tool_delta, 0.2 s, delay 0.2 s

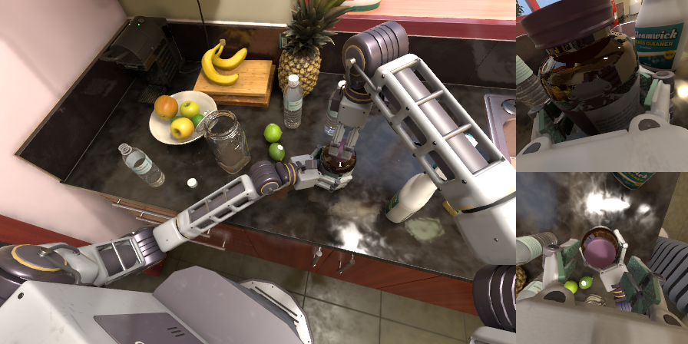R 161 507 360, 1 100 -1, -44 0 -90, 81. L 166 655 366, 92 29 28, 29 -1 -96, 96. Camera 726, -10 87 48, 99 11 0

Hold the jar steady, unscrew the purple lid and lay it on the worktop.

R499497517501499501500 L499500500500500500490
